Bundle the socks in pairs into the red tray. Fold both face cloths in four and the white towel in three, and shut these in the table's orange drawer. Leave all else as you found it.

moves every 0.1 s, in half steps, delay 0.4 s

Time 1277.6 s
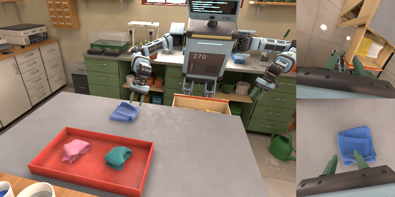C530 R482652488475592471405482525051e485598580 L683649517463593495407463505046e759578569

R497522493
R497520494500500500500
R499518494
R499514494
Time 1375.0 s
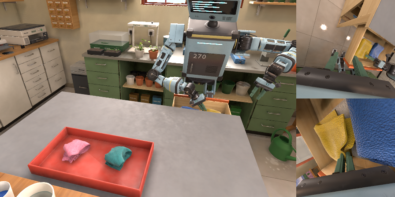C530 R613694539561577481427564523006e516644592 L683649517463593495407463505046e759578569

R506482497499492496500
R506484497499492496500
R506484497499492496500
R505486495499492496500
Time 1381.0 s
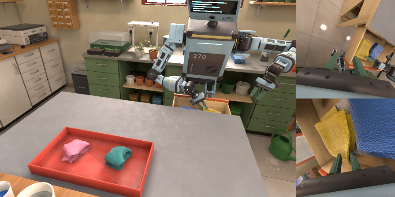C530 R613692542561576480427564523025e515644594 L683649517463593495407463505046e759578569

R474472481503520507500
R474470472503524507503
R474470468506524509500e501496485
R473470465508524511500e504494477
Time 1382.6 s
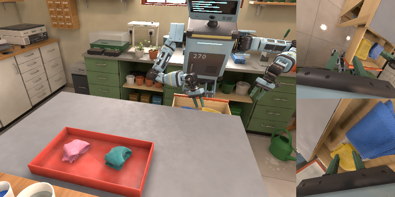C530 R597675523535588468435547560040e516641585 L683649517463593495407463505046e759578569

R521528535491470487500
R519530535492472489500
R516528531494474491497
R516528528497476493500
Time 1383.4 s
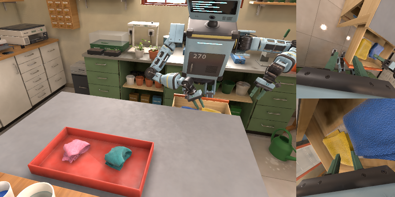C530 R603684534553581476426559534033e511641592 L683649517463593495407463505046e759578569

R509520513500488498500
R503512507
hold
hold
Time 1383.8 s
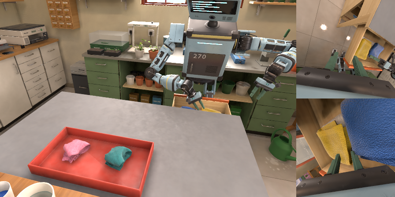C530 R606690539559579483424561522033e511640592 L683649517463593495407463505046e759578569

R506488489500506500497
R514476477500514502495
R517470470503520504500
R518470468503522504500
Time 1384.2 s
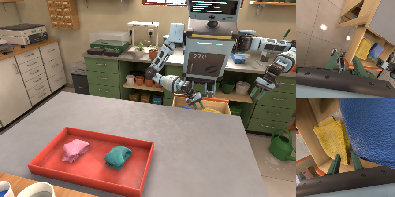C530 R606692540559579484424561520033e511641592 L683649517463593495407463505046e759578569

R520474466500522502500
R522482465500524502496
R527494460503526504500
R532500457502528502500
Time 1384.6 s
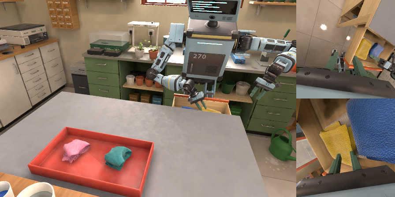C530 R609687535556580479425560529028e514642591 L683649517463593495407463505046e759578569

R538504454500530502500
R540506452500532502497e568516481
R542508453500530500500e567512479
R540510456500524500500
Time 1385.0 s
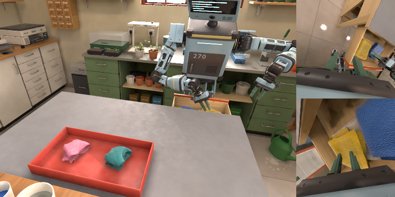C530 R615684525549581469432558544024e526646587 L683649517463593495407463505046e759578569

R536510463500516500500
R531510470500510500500
R526514477
R523518481
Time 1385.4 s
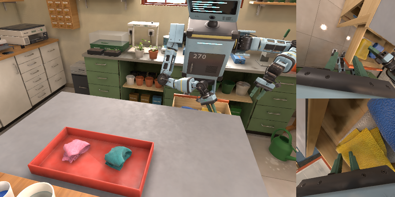C530 R623686517542582460441557557021e537649584 L683649517463593495407463505046e759578569

R514518489
R507518497
R502516500
R500514500
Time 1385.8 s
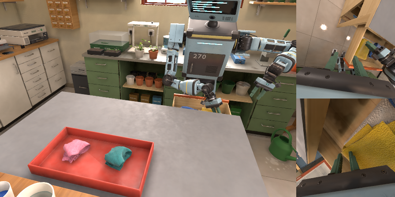C530 R630689510539582458445557561021e548649580 L683649517463593495407463505046e759578569

R500512500
R500512500
hold
hold
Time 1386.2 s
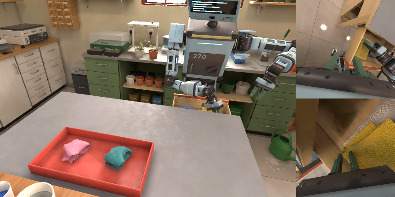C530 R631692509539582458445557560021e549649580 L683649517463593495407463505046e759578569

hold
hold
hold
R502502498
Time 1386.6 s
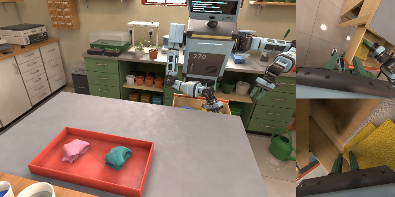C530 R631694509539582458445557560021e550650581 L683649517463593495407463505046e759578569

R506502497
R509502496
R509502496
R509502496
R509500496
R511500494
R511500494
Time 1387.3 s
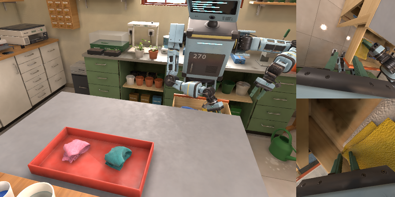C530 R632694509539582458445557560021e551650580 L683649517463593495407463505046e759578569

R509502496
R507502497
R507502497e505496493
R507500497e503496493
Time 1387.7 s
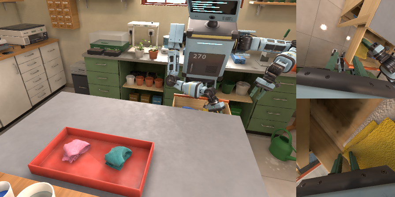C530 R634694508539582458444557560021e552649579 L683649517463593495407463505046e759578569

R506500497e503498495
Re502500500
hold
hold
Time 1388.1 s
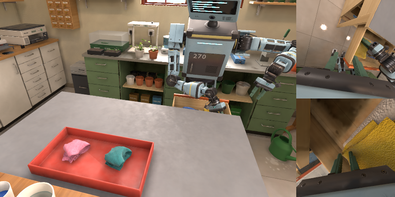C530 R635694507539582458444557560021e554649578 L683649517463593495407463505046e759578569

hold
R496502501
R493502503
R489502504
R487502505
R487502505
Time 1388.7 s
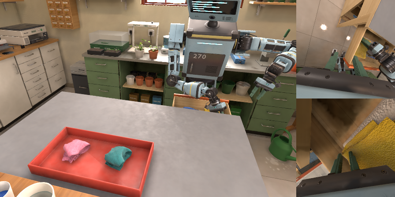C530 R636694507539582458444557560021e554648578 L683649517463593495407463505046e759578569

R489502504
R491500504
R491500504
R493496503
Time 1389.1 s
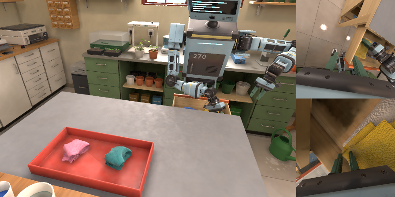C530 R634694508539582458445557560021e552649579 L683649517463593495407463505046e759578569

R494494503
R496494501
R498496500
R502498498
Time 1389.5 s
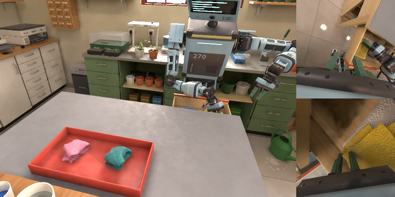C530 R632694509539582458445557560021e550649580 L683649517463593495407463505046e759578569

R506500497
R507500497
R509500496
R511500496
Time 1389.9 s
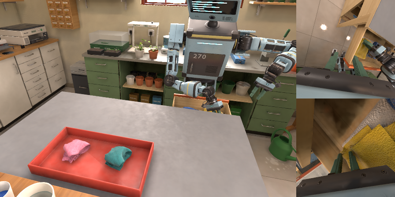C530 R631693509539582458445557560021e550649580 L683649517463593495407463505046e759578569

R511500496
R511500496
R511500496
R509500496e504496491
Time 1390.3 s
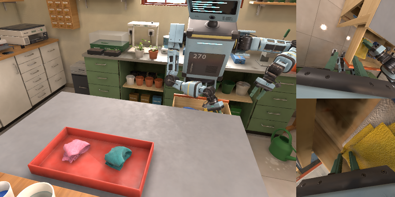C530 R632693508539582458445557560021e551649580 L683649517463593495407463505046e759578569

R507500497
hold
hold
hold
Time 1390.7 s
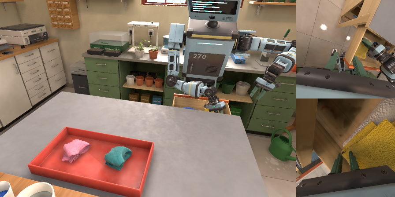C530 R635693507539582458444557560021e553649578 L683649517463593495407463505046e759578569

R500494500
R498488502
R495484505
R493484505
R491482508
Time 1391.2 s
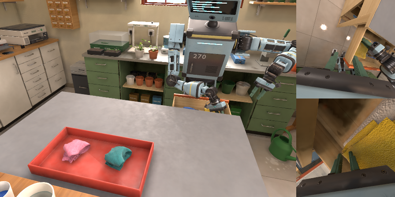C530 R635693507539582458444557560021e554648578 L683649517463593495407463505046e759578569

R488478511501498504500
R481474516500490510500
R476472521501484514500
R470470524502478520500
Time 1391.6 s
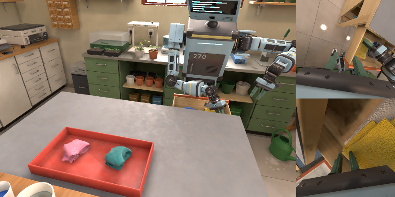C530 R635690508539582458445557560021e552648578 L683649517463593495407463505046e759578569

R466468527503474524500e468478472
R466468527503472524500e468474470
R468472526502472522500
R472474522502472520500
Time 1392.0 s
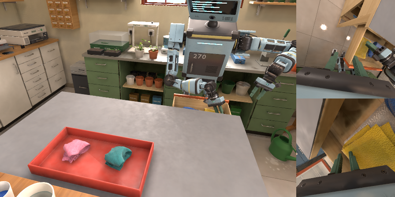C530 R631684511536584460438554557021e549648577 L683649517463593495407463505046e759578569

R476478521503474518500
R477480519501474518500
R479480518501474518500
R479482516501472518500
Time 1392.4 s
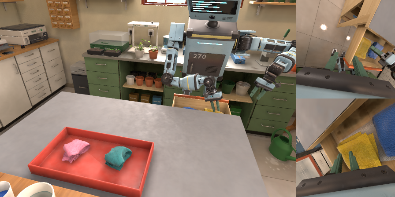C530 R624677517529590468420541543021e542643571 L683649517463593495407463505046e759578569

R479482516501472516500
R481482516501472516500
R481482518501472516500
R481484516503472516500
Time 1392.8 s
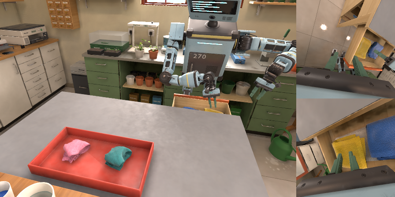C530 R619673521522594474408529526021e539639567 L683649517463593495407463505046e759578569

R482484514503472516500e490474478
R484486513503474514500
R484486513503474514500
R484488513502476512500
